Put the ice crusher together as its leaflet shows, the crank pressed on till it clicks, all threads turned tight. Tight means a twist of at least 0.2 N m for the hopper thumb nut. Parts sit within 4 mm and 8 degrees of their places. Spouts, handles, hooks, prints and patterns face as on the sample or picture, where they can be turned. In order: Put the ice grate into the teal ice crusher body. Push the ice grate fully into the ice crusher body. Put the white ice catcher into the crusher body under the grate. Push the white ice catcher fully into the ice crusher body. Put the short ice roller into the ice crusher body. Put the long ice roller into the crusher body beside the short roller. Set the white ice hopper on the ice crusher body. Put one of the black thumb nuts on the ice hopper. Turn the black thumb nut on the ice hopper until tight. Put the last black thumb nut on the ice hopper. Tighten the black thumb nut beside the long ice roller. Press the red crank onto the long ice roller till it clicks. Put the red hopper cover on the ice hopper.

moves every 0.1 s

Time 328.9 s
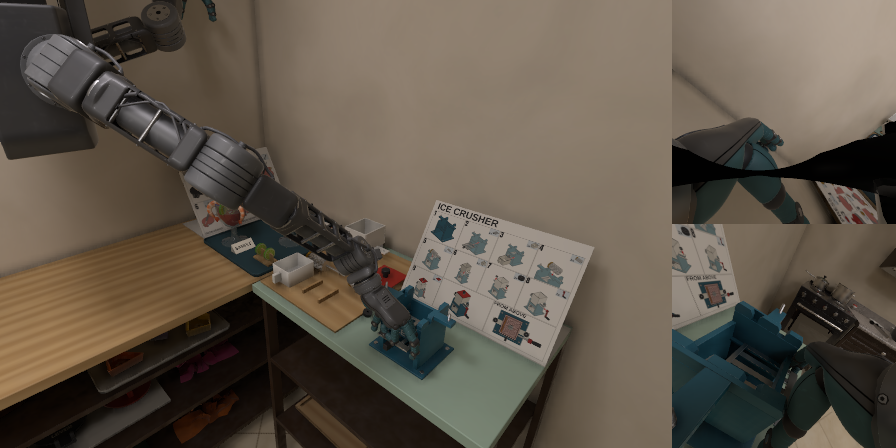C525 R531658427506600506572500430096t516488623i523606624m506606625r490538569e453550403 L378481631500600500422500437096t515512623i521394624m504394625r487393622e377491555

Rr500502497
Ri504501499
R501499501i504499500
R498499497501499498500i503498501
R493498492503499497500i503496501
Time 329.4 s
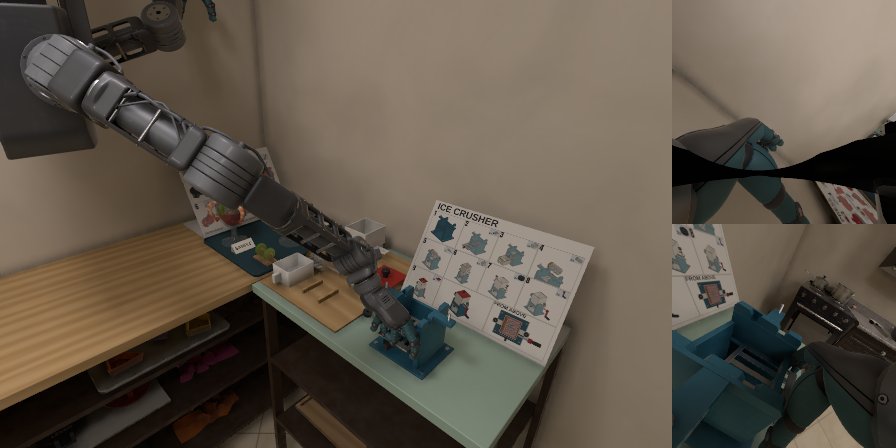C525 R531658427507600506572499430096t515488623i524605624m506606625r490540566e453549402 L378481631500600500422500437096t515512623i521394624m504394625r487393622e377491555

R485498484505499496500i502495502
R477499480506500495500i499499501
R472498487505500495500i498503500
R470498501i498504499
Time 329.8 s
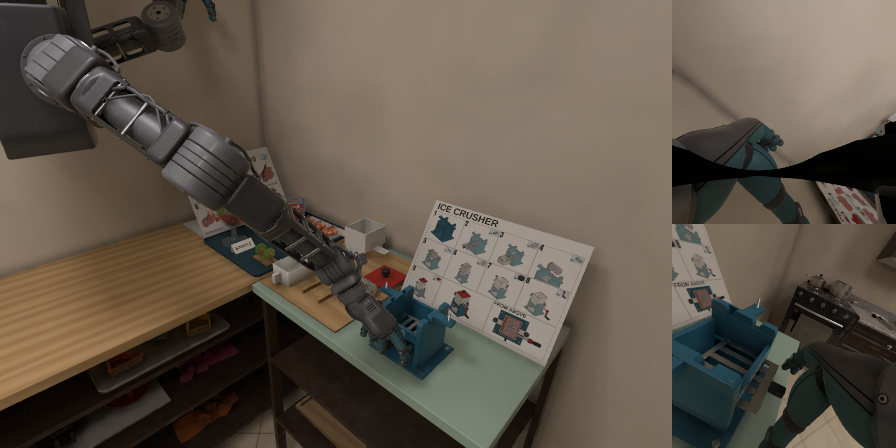C525 R523657421514598514572500431096t515488623i525603625m507606625r490540566e449544390 L378481631500600500422500437096t515512623i521394624m504394625r487393622e377491555

R472498510
R475499513
R486499514
R496500515
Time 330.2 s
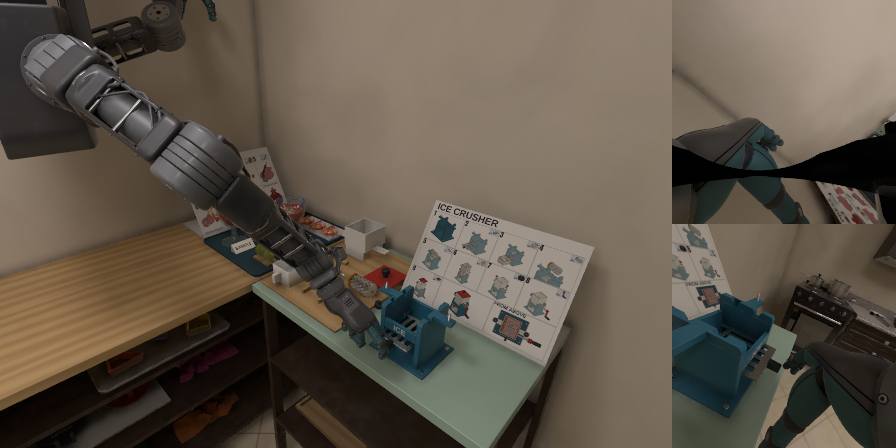C525 R513656425514598514572500431096t515488623i524606624m507606625r490540566e448543387 L378481631500600500422500437096t515512623i521394624m504394625r487393622e377491555

R505500514501500500500e505501509
R510500512
R511499510
R507500508
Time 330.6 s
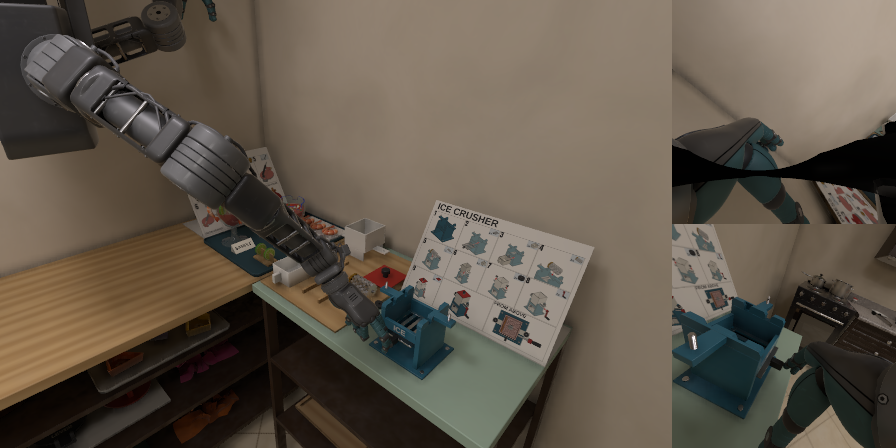C525 R516656430515598515572500431096t515488623i524606624m507606625r490540566e450544391 L378481631500600500422500437096t515512623i521394624m504394625r487393622e377491555

R505500505
R504500504
R503500504
hold
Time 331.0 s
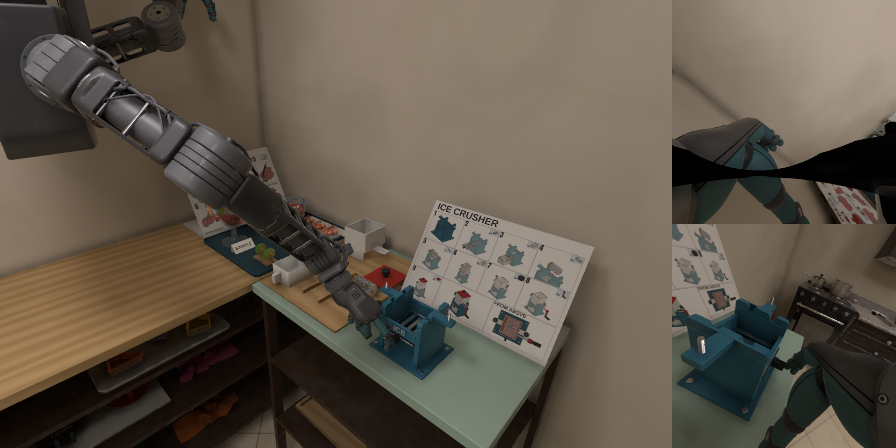C525 R517656432514598515572500430096t515488623i522606624m507606625r490540566e450545392 L378481631500600500422500437096t515512623i521394624m504394625r487393622e377491555

hold
hold
R496498499i503499500
R490496496i504499500
R487496494
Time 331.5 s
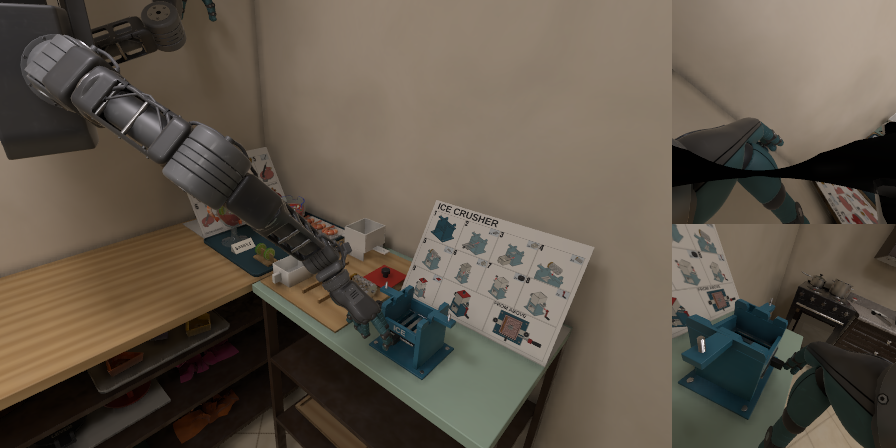C525 R516655432515598515572500430096t515488623i524605624m507606625r490540566e450544391 L378481631500600500422500437096t515512623i521394624m504394625r487393622e377491555

R487497493i501501500
R491498495500500501500i499501500
hold
hold
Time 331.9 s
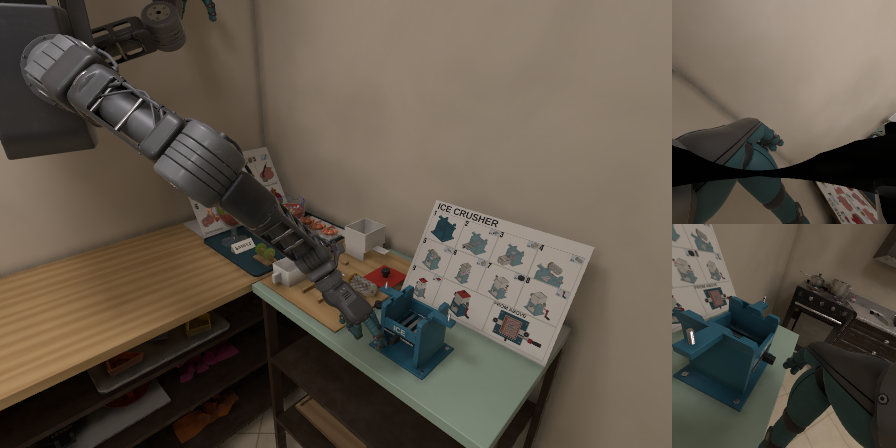C525 R512654429514598515572500430096t515488623i524606624m507606625r490540566e449542388 L378481631500600500422500437096t515512623i521394624m504394625r487393622e377491555

hold
Ri499500500
Rm499500500r500499505
Ri498500500r499501525
Ri498500500m498500500r497528550
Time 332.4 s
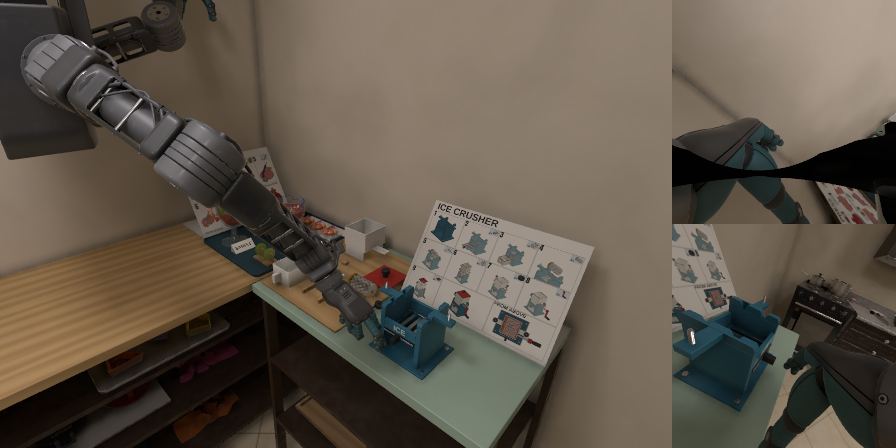C525 R512654429514598515572501430096t515488623i523606624m506606625r490538583e449542388 L378481631500600500422500437096t515512623i521394624m504394625r487393622e377491555

Rr497555549
Rr498564528
Rr500538506
Rr501518498
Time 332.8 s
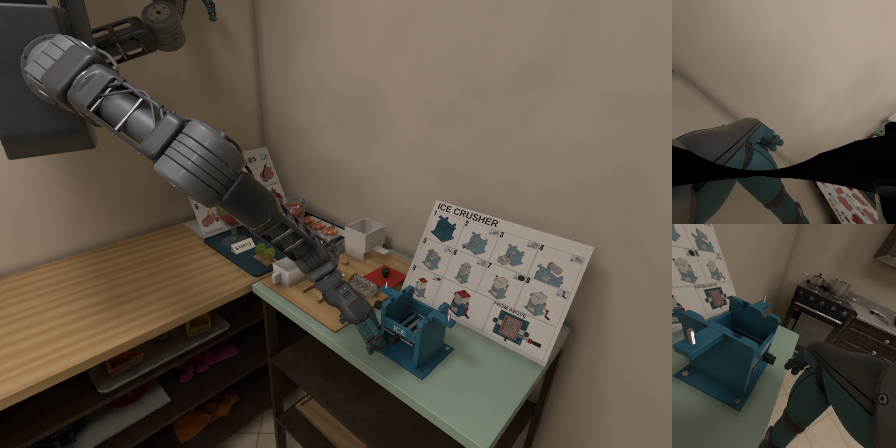C525 R512654429514598515572501430096t515488623i522606624m504606625r487601623e449542388 L378481631500600500422500437096t515512623i521394624m504394625r487393622e377491555

Rr500507499
R498500503
R494499508
R487499518500500499500
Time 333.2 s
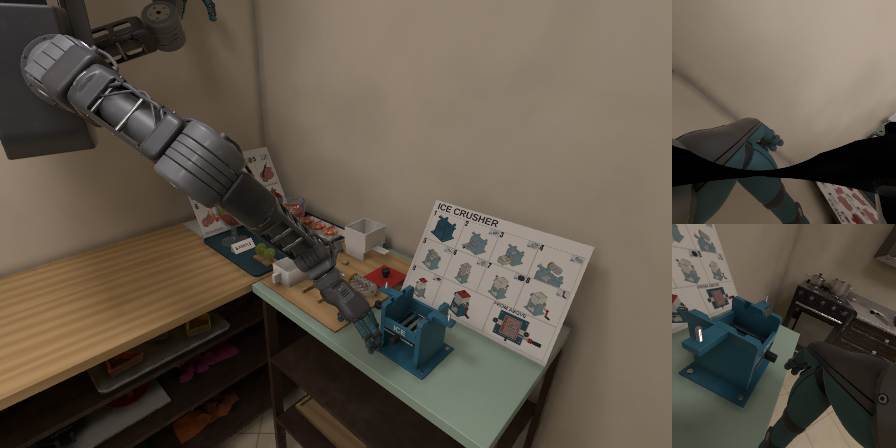C525 R510654432514598515572501430096t515488623i522606624m504606625r487607622e449542388 L378481631500600500422500437096t515512623i521394624m504394625r487393622e377491555

R479498528
R473498538501500499500
R469497543501500499500
R467497545501500499500e504511517
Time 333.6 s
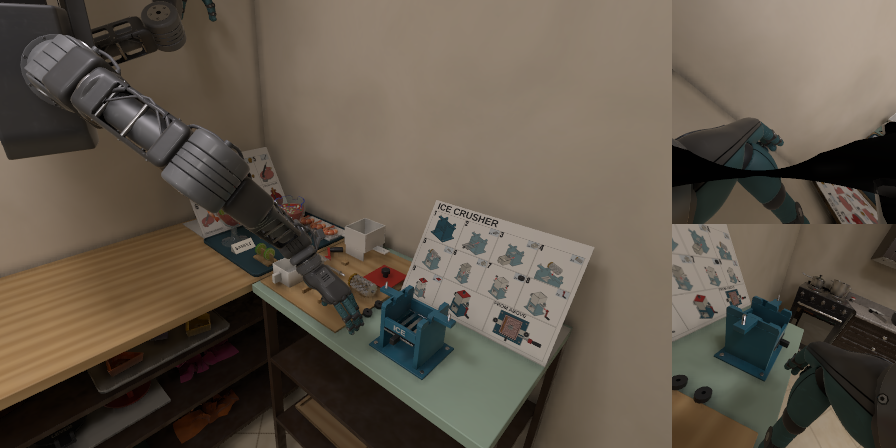C525 R499653448516597516572500430096t515488623i522606624m504606625r487607622e449546391 L378481631500600500422500437096t515512623i521394624m504394625r487393622e377491555

R466497546501500499500e504512520
R468496546501500498500e503514522
R466497545e502516523
R466497545501500499500
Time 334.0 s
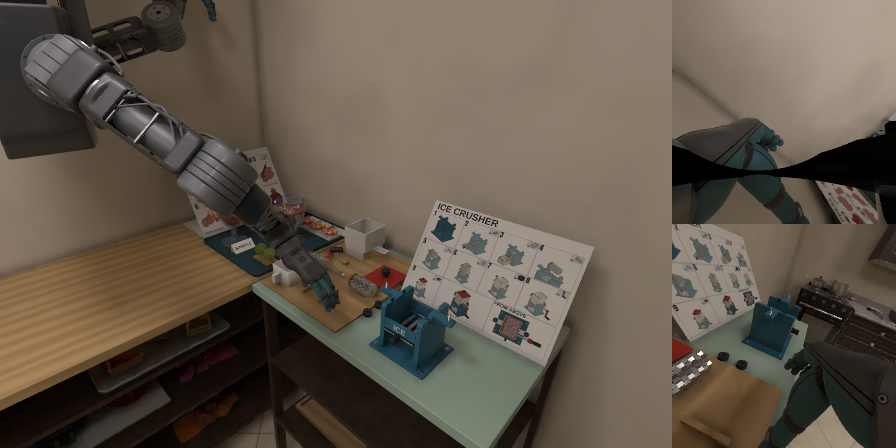C525 R485651466518597517572499430096t515488623i522606624m504606625r487607622e451552400 L378481631500600500422500437096t515512623i521394624m504394625r487393622e377491555

R467497545501500499500
R467497546501500499500
R467497545501500499500e497518534
R467497545501500499500e496517536
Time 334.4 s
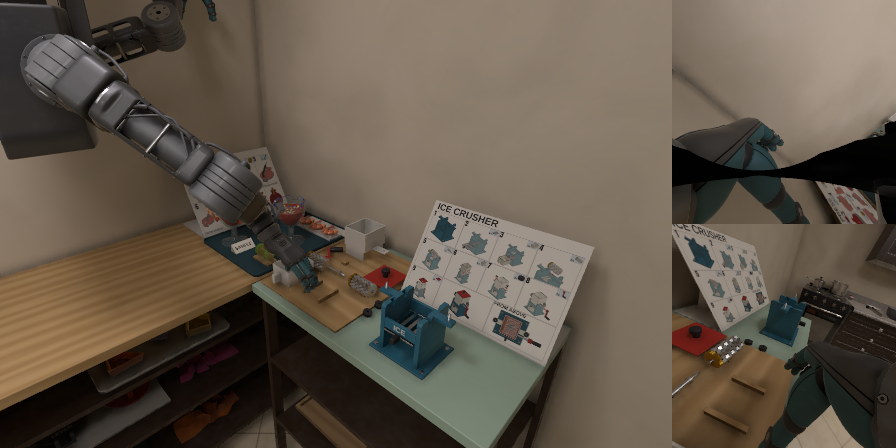C525 R471649485520596519572499430096t515488623i522606624m504606625r487607622e450560413 L378481631500600500422500437096t515512623i521394624m504394625r487393622e377491555

R467497545501500499500e494517538
R467497544501500499500e492517537
R470497541e490515536
R476497533501500499500e490511530
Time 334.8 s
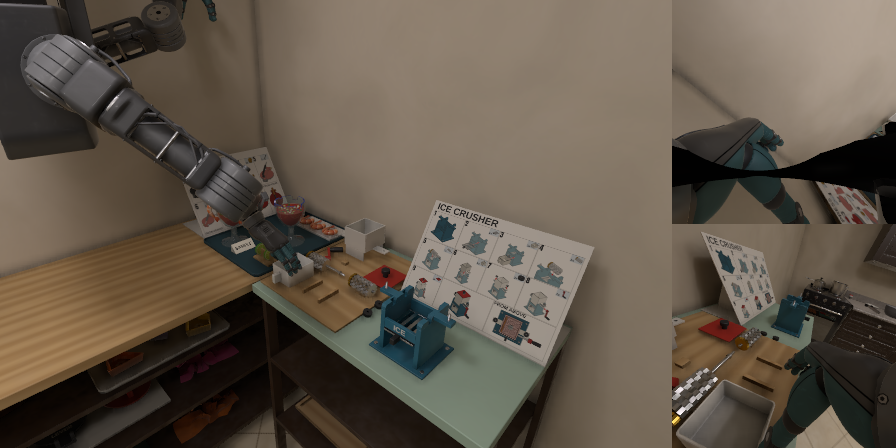C525 R459648501521596520572499430096t515488623i522606624m504606625r487607622e447567428 L378481631500600500422500437096t515512623i521394624m504394625r487393622e377491555

R484498523e493507521
R491499512
R497500505
hold
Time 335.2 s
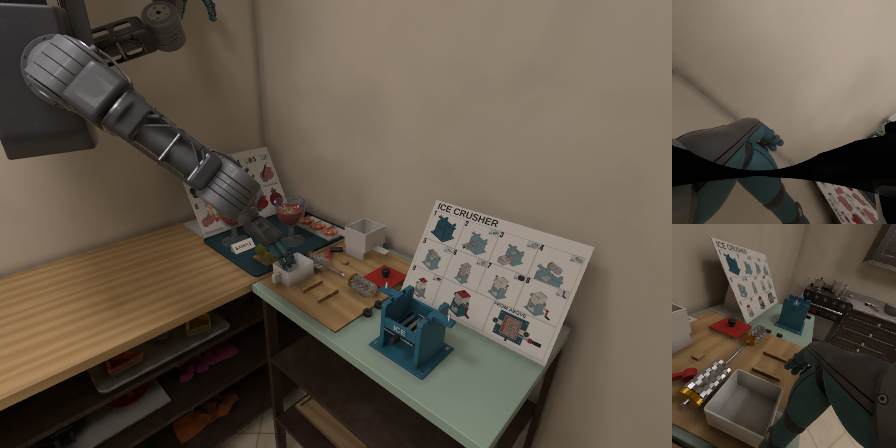C525 R454647508522595521571499430096t515488623i522606624m504606625r487607622e444569434 L378481631500600500422500437096t515512623i521394624m504394625r487393622e377491555

hold
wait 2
R501506501
R503514502
R505523504501500500500
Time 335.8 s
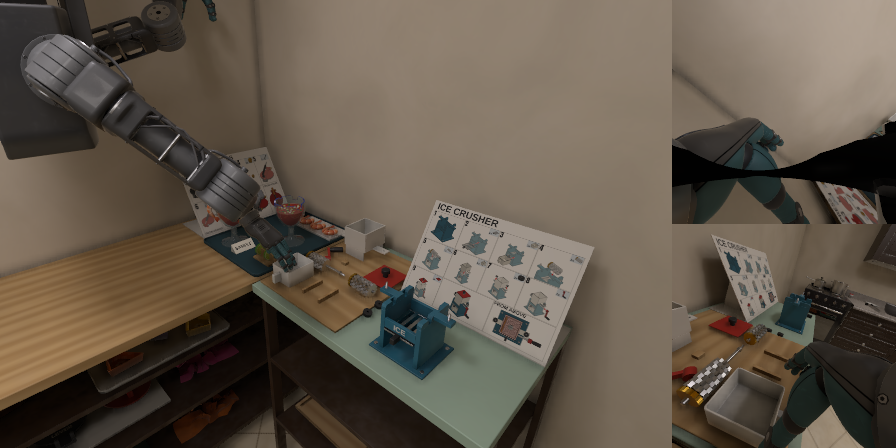C525 R455650508521595521572499430096t515488623i522606624m504606625r487607622e444570435 L378481631500600500422500437096t515512623i521394624m504394625r487393622e377491555

R507527505
R505524504
R504517503
R502509502
